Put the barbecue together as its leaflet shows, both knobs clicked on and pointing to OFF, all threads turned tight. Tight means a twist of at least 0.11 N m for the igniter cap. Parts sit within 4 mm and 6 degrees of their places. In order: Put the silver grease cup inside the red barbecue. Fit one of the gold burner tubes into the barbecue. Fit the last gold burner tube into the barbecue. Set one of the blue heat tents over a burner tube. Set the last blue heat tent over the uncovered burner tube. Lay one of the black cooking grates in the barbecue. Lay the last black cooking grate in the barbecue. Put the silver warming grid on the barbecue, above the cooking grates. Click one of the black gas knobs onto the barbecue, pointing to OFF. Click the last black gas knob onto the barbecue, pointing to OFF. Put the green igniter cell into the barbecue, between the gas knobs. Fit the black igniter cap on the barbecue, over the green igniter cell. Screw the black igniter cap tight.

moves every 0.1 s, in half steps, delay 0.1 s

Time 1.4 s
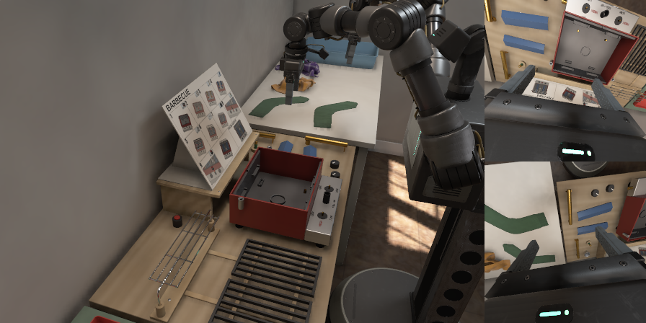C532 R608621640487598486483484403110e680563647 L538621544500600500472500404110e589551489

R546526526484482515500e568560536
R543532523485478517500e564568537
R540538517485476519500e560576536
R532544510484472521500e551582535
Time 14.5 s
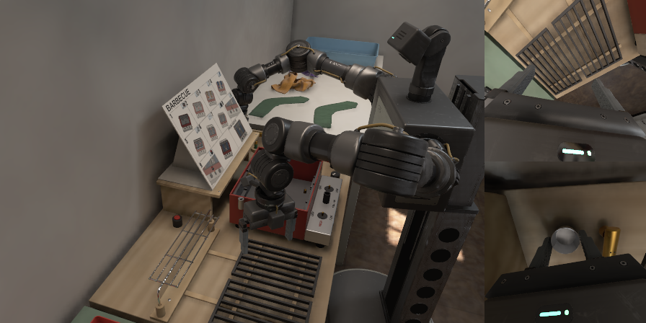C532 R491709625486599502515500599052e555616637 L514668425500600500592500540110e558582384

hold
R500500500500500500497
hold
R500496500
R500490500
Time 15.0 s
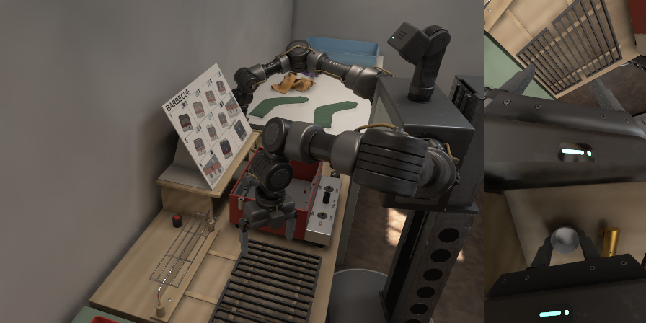C532 R491709625486599502515500599049e555616637 L514668425500600500592500540110e558582384

R500476500
R500452500
R500424500
R502396500
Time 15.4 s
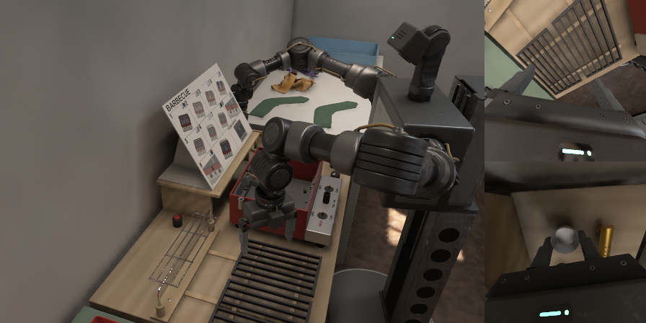C532 R490700625486599502515500599049e557611637 L514668425500600500592500540110e558582384

R502378500
R504370497e516422487
R508372490
R521378472e523418481
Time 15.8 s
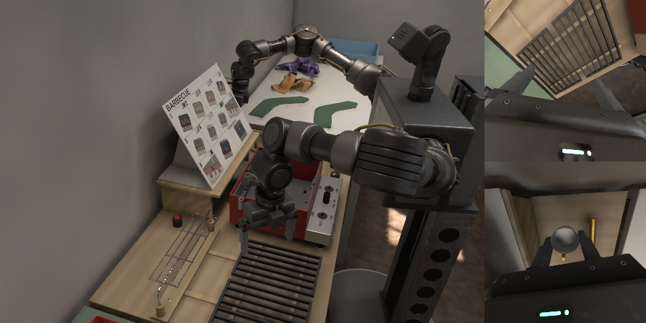C532 R491675625486599502515500599049e560596636 L514668425500600500592500540110e557582384

R538392450e532418484
R554410429e540418484
R568430414e539432489 L502498500
R572448403e534440484
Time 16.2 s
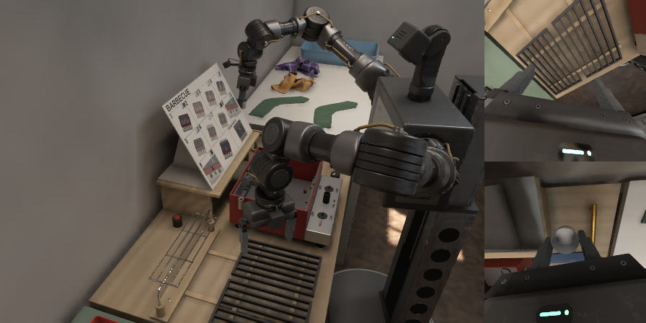C532 R501656612486599502515500599049e568581633 L514668425500600500592500540110e558582384

R568464396e524446477
R560486387e506460468
R553508380
R541530379
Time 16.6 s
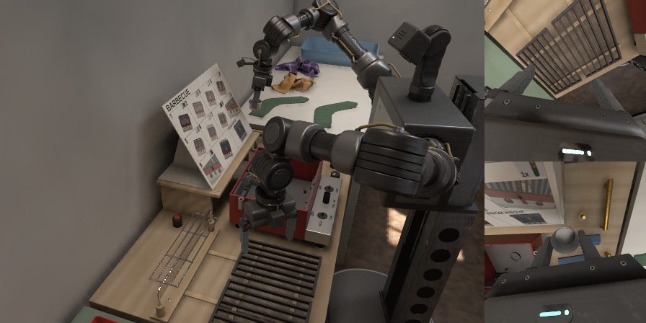C532 R513652590486599503515500599049e570572627 L514668425500600500592500540110e558582384

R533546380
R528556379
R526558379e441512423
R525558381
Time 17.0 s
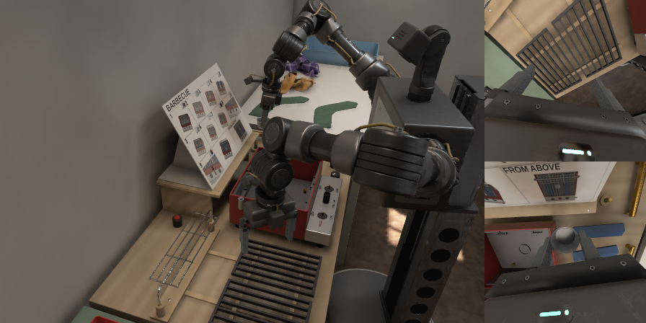C532 R519662566486599502515500599049e559574615 L514668425500600500592500540110e558582384

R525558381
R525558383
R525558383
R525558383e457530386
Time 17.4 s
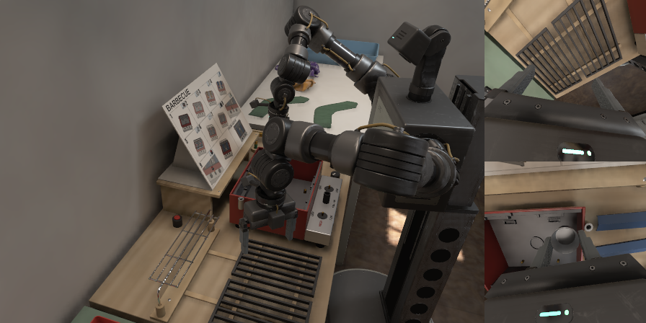C532 R524674543487599502515500599049e547580595 L514668425500600500592500540110e558582384

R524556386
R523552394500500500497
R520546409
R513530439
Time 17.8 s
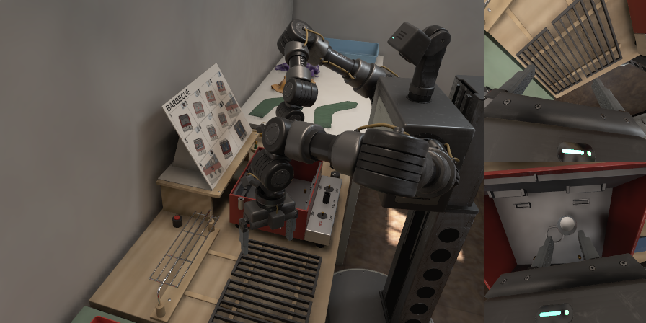C532 R529685521487599503515499599044e541586573 L514668425500600500592500540110e558582384

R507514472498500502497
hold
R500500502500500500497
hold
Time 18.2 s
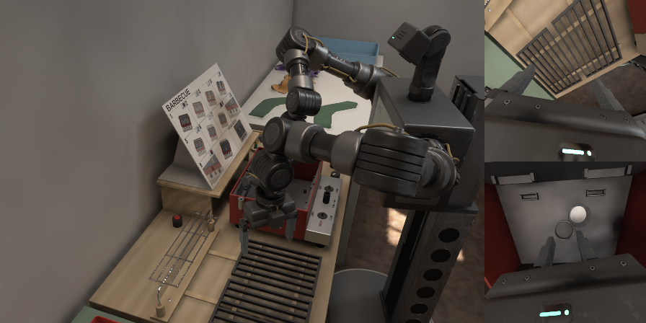C532 R530686517486599502515500599038e541588569 L514668425500600500592500540110e558582384

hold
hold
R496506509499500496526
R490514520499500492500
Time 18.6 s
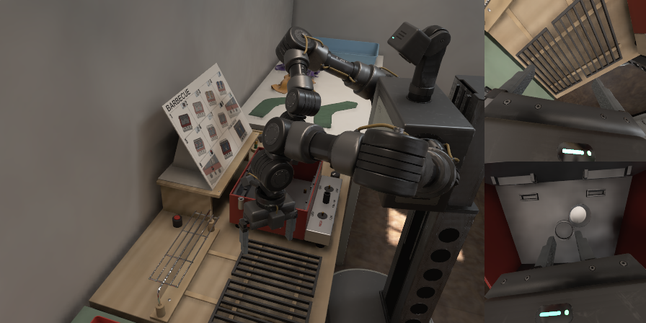C532 R529687518487599502515499599038e541588570 L514668425500600500592500540110e558582384

R480526536497500486500
R476534547497500482500
R479534540497500484500
R485528529498500490500
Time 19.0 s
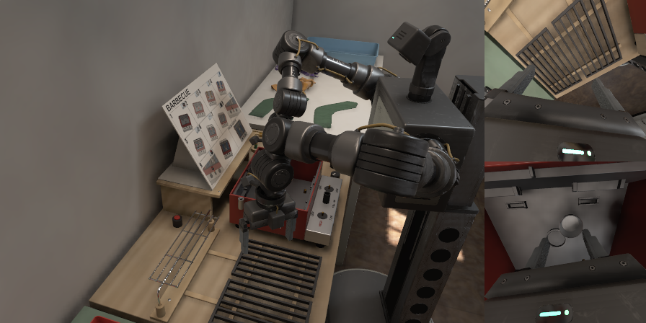C532 R525693526498600501515500599064e538594579 L514668425500600500592500540110e558582384

R492524514499500494500
R499522506
R500522500
R500522500
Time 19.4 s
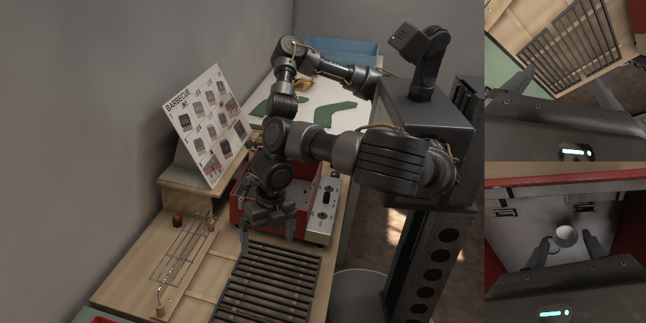C532 R524698527500600500515500599064e537598580 L514668425500600500592500540110e558582384

R500522500
R500518500
R500510500
hold
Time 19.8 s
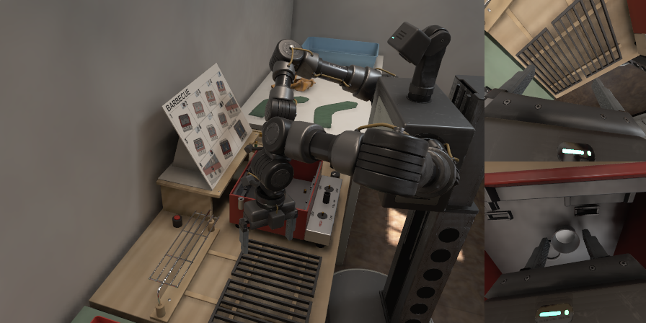C532 R524701527500600500515500599064e536601580 L514668425500600500592500540110e558582384

hold
R500500500500500500497
hold
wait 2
R502500502500500500497
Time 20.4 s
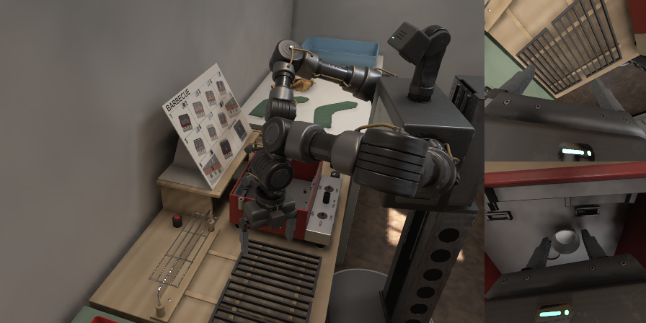C532 R524701527500600500515500599061e536601580 L514668425500600500592500540110e558582384

hold
R500500500500500500497
hold
R500500500500500500497
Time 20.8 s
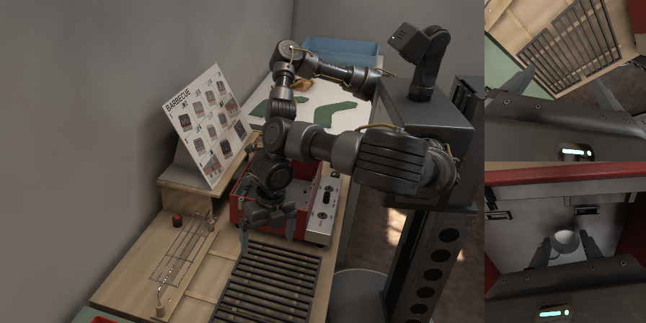C532 R524701527500600500515500599055e536601580 L514668425500600500592500540110e558582384

hold
R500498500500500500497
hold
R500500500500500500497
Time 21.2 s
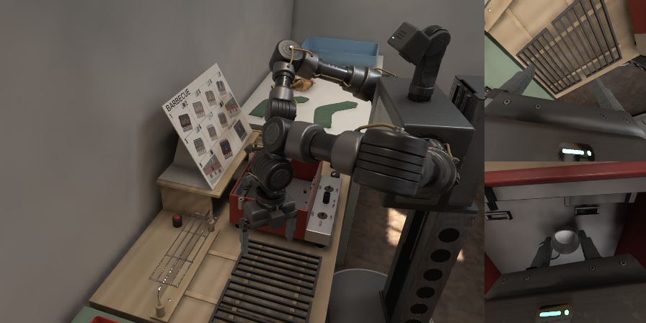C532 R524701527500600500515500599049e536601580 L514668425500600500592500540110e558582384

hold
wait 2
R500492500
R502482498
R508466488
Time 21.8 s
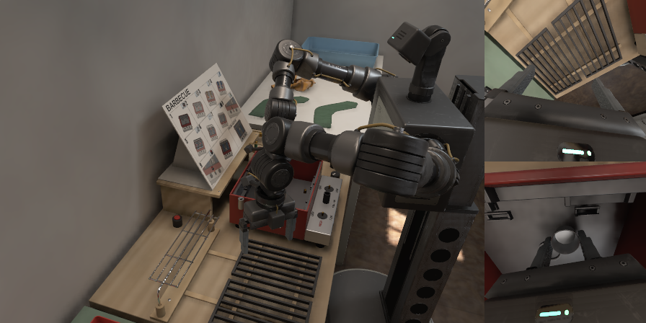C532 R524700527500600500515500599049e536600580 L514668425500600500592500540110e558582384

R514454477
R523448459e513460469
R529452448e513464459
R526464453e512472463
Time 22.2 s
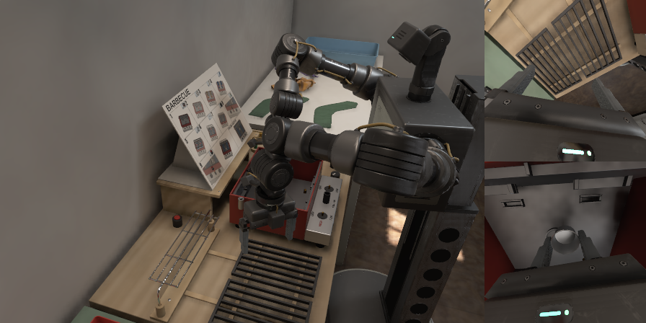C532 R528690520500600500515500599049e538593575 L514668425500600500592500540110e558581384

R517478470
R508490486
hold
hold
